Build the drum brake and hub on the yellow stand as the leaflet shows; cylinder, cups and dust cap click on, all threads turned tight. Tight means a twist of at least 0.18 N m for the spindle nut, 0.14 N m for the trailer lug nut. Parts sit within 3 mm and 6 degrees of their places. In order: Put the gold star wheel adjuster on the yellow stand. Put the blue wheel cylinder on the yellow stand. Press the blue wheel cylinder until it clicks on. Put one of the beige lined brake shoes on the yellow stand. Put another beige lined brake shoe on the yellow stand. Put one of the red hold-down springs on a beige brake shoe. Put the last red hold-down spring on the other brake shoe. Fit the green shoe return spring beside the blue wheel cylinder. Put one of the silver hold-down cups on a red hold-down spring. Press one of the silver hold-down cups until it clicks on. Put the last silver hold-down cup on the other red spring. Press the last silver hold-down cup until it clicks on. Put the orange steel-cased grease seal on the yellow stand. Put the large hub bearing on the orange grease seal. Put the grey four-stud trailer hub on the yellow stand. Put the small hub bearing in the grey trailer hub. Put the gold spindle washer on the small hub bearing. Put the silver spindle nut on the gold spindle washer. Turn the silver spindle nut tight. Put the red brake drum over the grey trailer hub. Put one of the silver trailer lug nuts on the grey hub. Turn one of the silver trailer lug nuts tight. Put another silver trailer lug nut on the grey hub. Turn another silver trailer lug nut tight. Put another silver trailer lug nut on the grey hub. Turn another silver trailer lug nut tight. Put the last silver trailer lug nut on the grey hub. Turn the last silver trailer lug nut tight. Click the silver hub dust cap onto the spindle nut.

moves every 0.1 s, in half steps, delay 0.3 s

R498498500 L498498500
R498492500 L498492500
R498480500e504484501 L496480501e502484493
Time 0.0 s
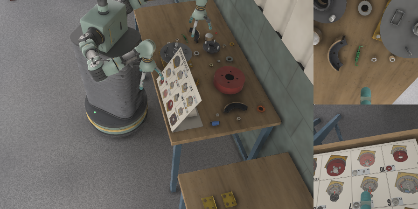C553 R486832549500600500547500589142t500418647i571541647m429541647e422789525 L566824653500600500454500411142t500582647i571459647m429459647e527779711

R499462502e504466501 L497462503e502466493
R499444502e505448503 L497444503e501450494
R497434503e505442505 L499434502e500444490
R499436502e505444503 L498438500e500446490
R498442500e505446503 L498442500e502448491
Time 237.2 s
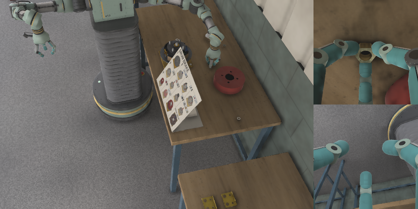C553 R335812584500600500558500582050t500467647i529516647m471517647e293777635 L592876621500600499598500522018t500517646i515491646m485491646e564802685

L499466502
L499456502
L499450502
L499456502
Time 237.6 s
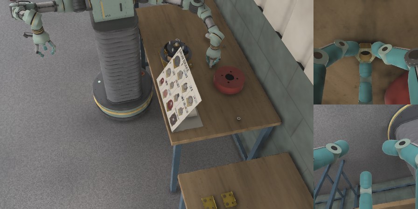C553 R335812584500600500558500582050t500467647i529516647m471517647e293777635 L592874621500600499598500522018t500517646i515491646m485491646e564800685

hold
hold
hold
hold
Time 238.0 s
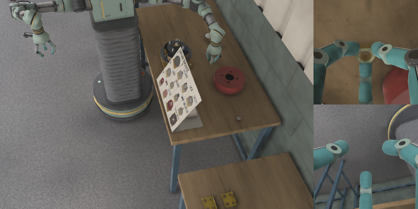C553 R335812584500600500558500582050t500467647i529516647m471517647e293777635 L592867621500600499598500522018t500517646i515491646m485491646e564798686

L473478508500486500500
L448458515500474500500
L427438522500462500500
L419432524500458500500
L414430524502454501500
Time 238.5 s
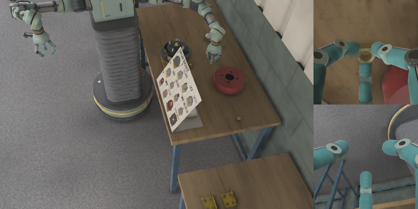C553 R335812584500600500558500582050t500467647i529516647m471517647e293777635 L591866621500600499597500523018t500517646i515491646m485491646e564797687

L412430523502454501500
L412430523502454501500e502478522
L412430523500454500500e501478519
L413430526500454500500e500480512
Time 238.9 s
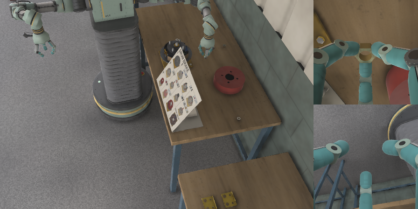C553 R335812584500600500558500582050t500467647i529516647m471517647e293777635 L576854625500600500587500549018t500517646i515491646m485491646e566793696

L410432526502452501500e500482509
L408440527501452503500e499484502
L403452527501454503500
L398468529501454503500
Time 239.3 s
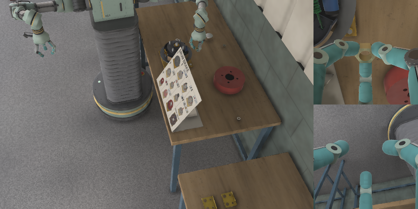C553 R335812584500600500558500582050t500467647i529516647m471517647e293776635 L561842629501600500571500571018t500517646i515491646m485491646e566789700

L395482529502454501500
L403496527502458501500
L419506524500464500500
L448508517499476502500
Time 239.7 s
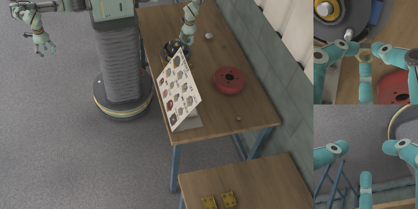C553 R335812584500600500558500582050t500467647i529516647m471517647e293777635 L544834634500600500548500587018t500517646i515491646m485491646e566788699

hold
hold
hold
hold
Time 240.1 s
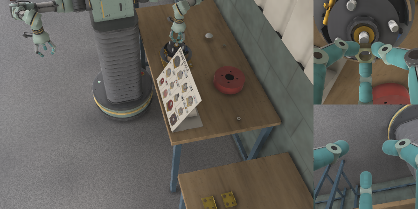C553 R335812584500600500558500582050t500467647i529516647m471517647e293777635 L532835637501600500531500595018t500517646i515491646m485491646e566789697

hold
L499498502
L499504502500496500500
L500512504500486500500
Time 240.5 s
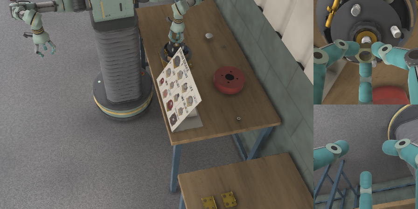C553 R335812584500600500558500582050t500467647i529516647m471517647e293777635 L531835637500600500530500595018t500517646i515491646m485491646e566789698

L500524504501482498500
L500530504499484497500
L501528503
L501516503500496500500
L499506502
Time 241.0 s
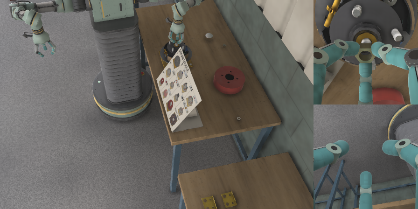C553 R335812584500600500558500582050t500467647i529516647m471517647e293777635 L531838638500600500523499597018t500517646i515491646m485491646e566791698

hold
hold
L499498502500536500500
L499498502500572500500
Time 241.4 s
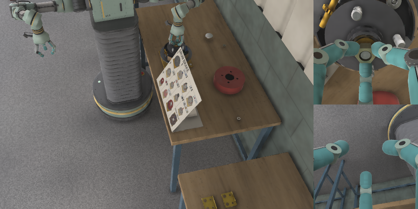C553 R335812584500600500558500582050t500467647i529516647m471517647e293777635 L531841638501600501520499598018t500517646i515492646m485491646e566791698

L499498502500608500500
L499498502499626502500
L499498502499636502500e499486502
L499498502500640500500i480513487
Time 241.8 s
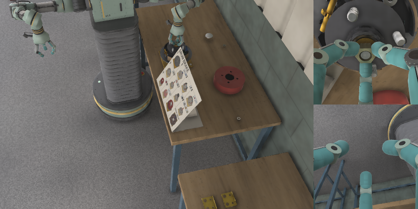C553 R335812584500600500558500582050t500467647i529516647m471517647e293777635 L531841638501600501544499590018t500517646i515491646m485492646e566791698

L499498502500640500500
L499498502500640500500
L499498502500640500500
L499498502500642500500
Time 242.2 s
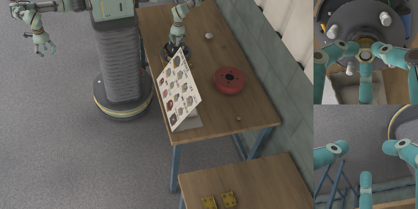C553 R335812584500600500558500582050t500467647i529516647m471517647e293776635 L531841638500600500595500532018t500517646i515492646m485492646e566789699

L499498502500642500500
L500498500500642500500e497484494
L500498500500642500500
L500498500500642500500
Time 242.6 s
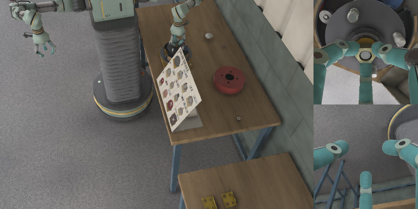C553 R335812584500600500558500582050t500467647i529516647m471517647e293776635 L531841638500600500587500451018t500517646i515492646m485492646e566788699

L500498500500640500500
L500498500500640500500
L499498502500640500500
L499498502500642500500
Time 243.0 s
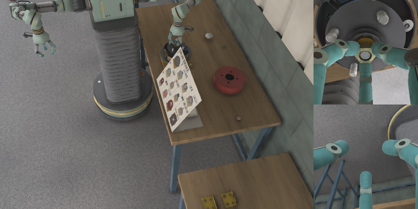C553 R335812584500600500558500582050t500467647i529516647m471517647e293777635 L531841638500600500531500405018t500517646i515492646m485491646e566786699

L499498502500642500500
L499498502500642500500e497484496
L499498502500642500500
L499498502500642500500
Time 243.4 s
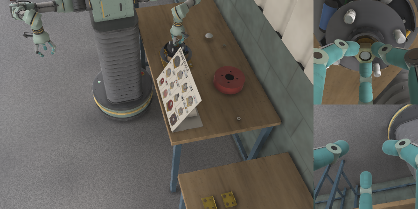C553 R335812584500600500558500582050t500467647i529516647m471517647e293777635 L531842638500600500442500419018t500516646i515491646m485491646e566785699

L499498502500640500500
L499498502500640500500
L499498502500642500500
L499498502500642500500
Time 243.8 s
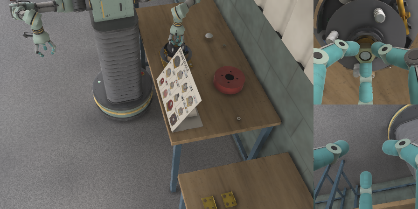C553 R335812584500600500558500582050t500467647i529516647m471517647e293776635 L531842638500600500401500489018t500516646i515491646m485491646e565783699

L499498502500642500500e497488496
L499498502500634500500
L499498502500594500500
L497498501500550500500
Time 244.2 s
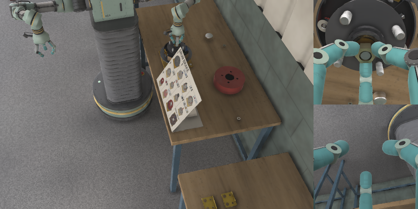C553 R335812584500600500558500582050t500467647i529516647m471517647e293776635 L531842638500600500419500558018t500517646i515491646m485492646e565782699

hold
hold
hold
L499498502500496500500t500487493i485510491m517510490
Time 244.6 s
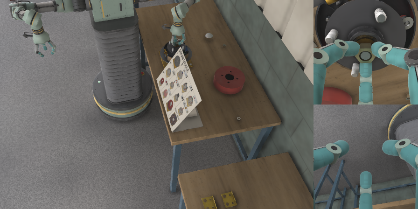C553 R335812584500600500558500582050t500467647i529516647m471517647e293776635 L531842638501600500468500595018t500517646i515492646m485492646e565780699

L499496502500490500500t500495498i495504497m506504497
L499486502500476500500t500501500i501500500m499500500
L499476502500458500500t500502500i502499500m498499500
L499476502500424500500t500503500i502498500m498499500
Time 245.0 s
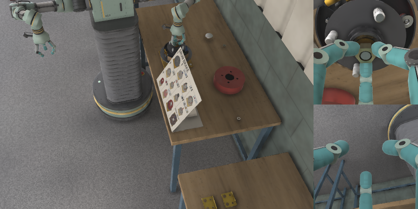C553 R335812584500600500558500582050t500467647i529516647m471517647e293776635 L531842638501600500467500594019t500517646i515492646m485492646e565780699

L499486502500392500500t500503500i502498500m498499500
L499496502500370500500i502498500m497498500e500502496
L501498503498362499500t500502500i502499500
L501498503498360499500
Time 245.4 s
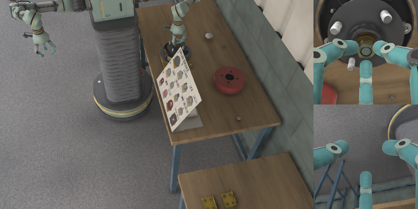C553 R335812584500600500558500582050t500467647i529516647m471517647e293776635 L531839638500600500434500575025t500521646i518490646m482490646e565780699

L501498503498360499500t500501500
L499498502500360500500
L499498502500360500500
L499498502500360500500
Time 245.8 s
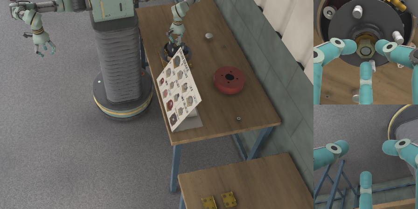C553 R335812584500600500558500582050t500467647i529516647m471517647e293777635 L531839638501600500400501502029t500523646i520489646m480489646e565781699

L501498503498360499500e501506498
L501498503498360499500
L501498503498360499500
L499498502500360500500
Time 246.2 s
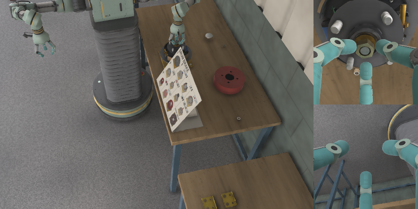C553 R335812584500600500558500582050t500467647i529516647m471517647e293777635 L531839638500600501424501435030t500523646i520489646m480489646e565783699

L499498502500360500500
L499498502500360500500
L501498503498360499500e498504495
L501498503498360499500
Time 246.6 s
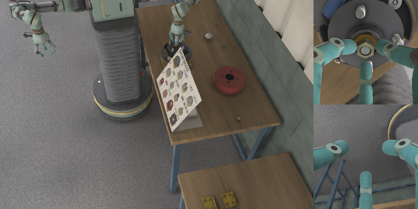C553 R335812584500600500558500582050t500467647i529516647m471517647e293776635 L531839638500600500507500400030t500523646i520489646m480489646e566785699

L501496503498360499500
L499498502500360500500
L499498502500360500500
L499498502500358500500
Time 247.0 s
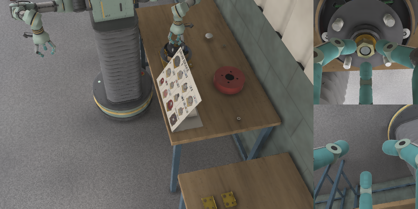C553 R335812584500600500558500582050t500467647i529516647m471517647e293777635 L531839638500600500571500430030t500523646i520489646m480489646e566786699

L499498502500358500500
L501498503500360500500e501504498
L501500503500366500500
L501510503498392499500
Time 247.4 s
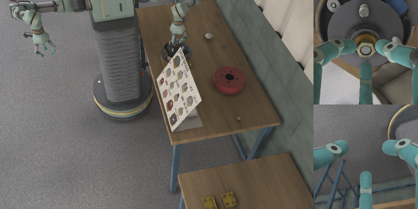C553 R335812584500600500558500582050t500467647i529516647m471517647e293777635 L531839638500600500600500506030t500523646i520489646m480489646e566788698

L499520502498426499500
L499518502500460500500
L499510502
hold
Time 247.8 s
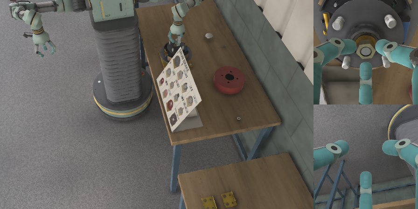C553 R335812584500600500558500582050t500467647i529516647m471517647e293776635 L531840638500600500570499571030t500523646i520489646m480489646e566789698

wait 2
L501498503500502500500t500496500i497501500m503502500
L501498503500504500500t500495500i497502500m504502500
L501498503498508499500t500495500i497502500m504502500
L499498502498518499500t500495500i497502500m504502500
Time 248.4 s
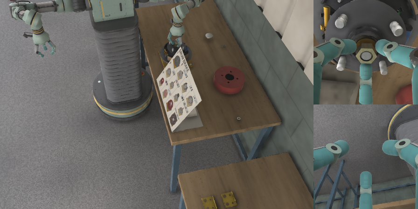C553 R335812584500600500558500582050t500467647i529516647m471517647e293776635 L531842638500600501561499579030t500523646i520489646m480489646e566790698

L499498502500556500500t500501500i497502501m504502500
L499498502500600500500t500498499i499500500m502501499
L499498502500630500500t500491496i491505495m510505495
L499498502500642500500t500484492i483510489m518509489
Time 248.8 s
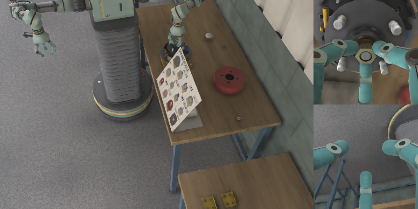C553 R335812584500600500558500582050t500467647i529516647m471517647e293776635 L531842638501600500565500576022t500519647i517491646m483491647e566790698

L499498502500646500500t500480490i479513486m523512486
L499496502500648500500e497484496
L499496502500648500500t500482491
L499496502500648500500
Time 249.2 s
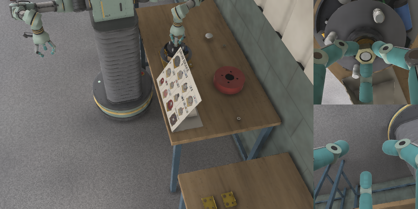C553 R335812584500600500558500582050t500467647i529516647m471517647e293776635 L531842638500600500598500521019t500518646i515491646m485492646e566790699

L499496502500648500500i480513487
L499496502500648500500
L499496502500648500500
L499496502500648500500
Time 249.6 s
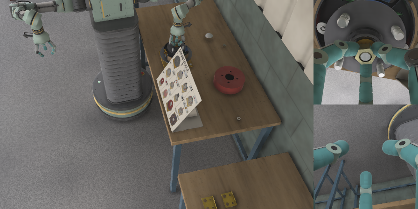C553 R335812584500600500558500582050t500467647i529516647m471517647e293777635 L531842638500600500571500430018t500517646i515491646m485492646e566787699

L499496502500648500500e497484496
L499496502500646500500
L499496502500646500500
L499496502500648500500
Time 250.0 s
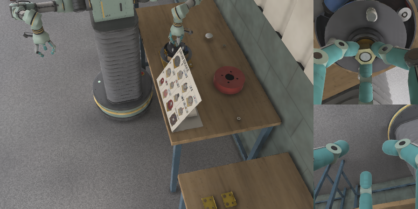C553 R335812584500600500558500582050t500467647i529516647m471517647e293777635 L531842638500600500491500400018t500517646i515491646m485492646e566786699

L499496502500648500500
L499496502500648500500
L499496502500648500500i480514486e497484496
L499496502500648500500
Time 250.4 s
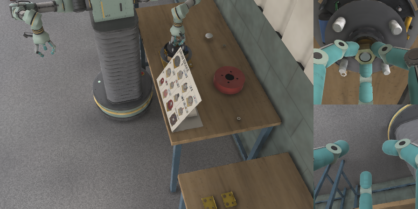C553 R335812584500600500558500582050t500467647i529516647m471517647e293777635 L531842638500600500425500434018t500517646i515491646m485492646e566784699

L499496502500648500500
L499496502500648500500
L500496500500648500500
L500496500500640500500
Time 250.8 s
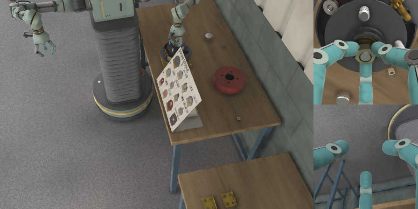C553 R335812584500600500558500582050t500467647i529516647m471517647e293777635 L531842638500600500401500515018t500517646i515491646m485492646e565782699

L499496502500598500500
L499496502500552500500
hold
hold
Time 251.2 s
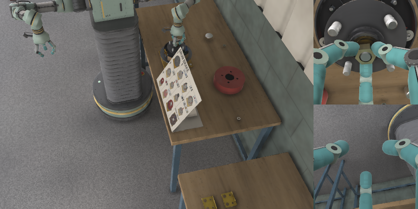C553 R335812584500600500558500582050t500467647i529516647m471517647e293777635 L531842638500600500448500585018t500517646i515491646m485492646e565781699

hold
hold
L499494502500496500500t500491496i490508494m512506494
L499492502500492500500t500501500i499500500m501500500
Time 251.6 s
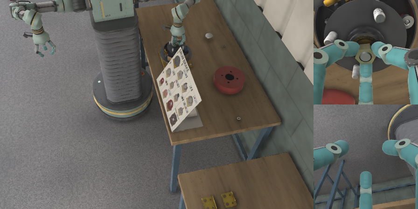C553 R335812584500600500558500582050t500467647i529516647m471517647e293777635 L531842638500600500469500595018t500517646i515491646m485492646e565781699

L499482502500478500500t500501500i501499500m499499500
L499474502500458500500t500502500i502499500m498499500
L499476502498422499500t500503499i503498499m497499499e497490496
L499486502498390499500
L499494502500368500500t500503500i502499500m497498500
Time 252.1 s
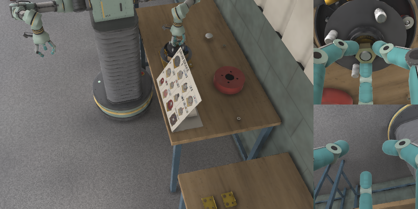C553 R335812584500600500558500582050t500467647i529516647m471517647e293777635 L531842638500600500464500593022t500519647i516490646m484491647e565781699

L501498503500360500500
L501498503500358500500
L501498503498356499500i501500501
L499498502498356499500
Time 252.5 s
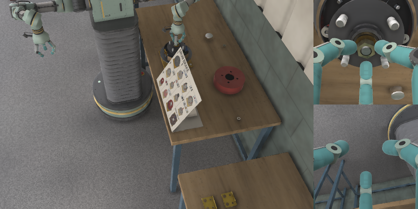C553 R335812584500600500558500582050t500467647i529516647m471517647e293777635 L531839638501600500420500560028t500522646i519489646m481490646e565780699

L499498502498356499500e500504496
L499498502500356500500
L501498503500358500500
L501498503500358500500
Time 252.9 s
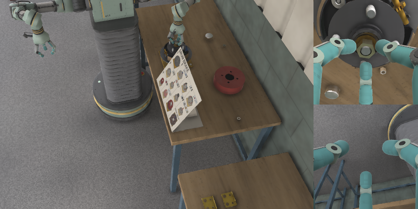C553 R335812584500600500558500582050t500467647i529516647m471517647e293777635 L531839638501600500402501479030t500523646i520489646m480489646e565782699

L501498503498356499500
L501498503498356499500
L499498502498356499500
L499498502500356500500e499504493
